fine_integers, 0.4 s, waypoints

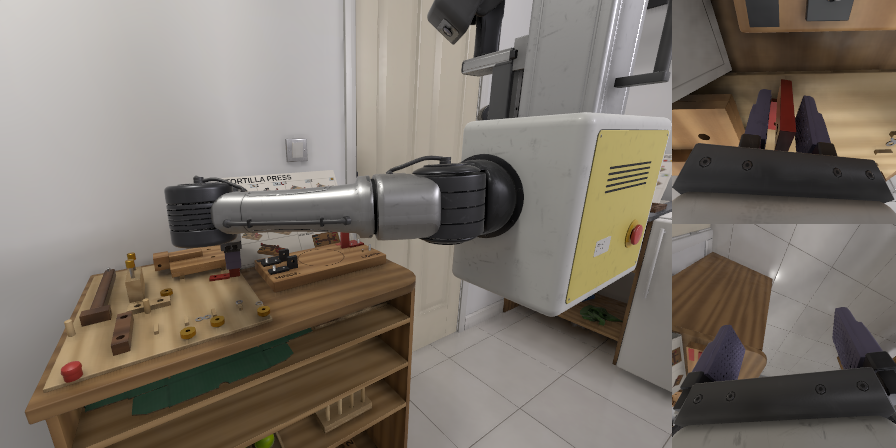R 388 -385 268, 0 0 -100, -82 -57 0, 94. L 577 438 51, 0 0 -100, -98 21 0, 28. Base. Camera -252 589 367, 83 -49 -26, -51 -86 -2
38833,-38462,26834,27824,-14551,-67,9400,57716,43765,5114,19708,-24408,-14,2793,0,0,0

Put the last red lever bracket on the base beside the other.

38830,-38446,26833,27826,-14554,-68,9400,57708,43758,5114,19763,-24476,-11,0,3,1,-2
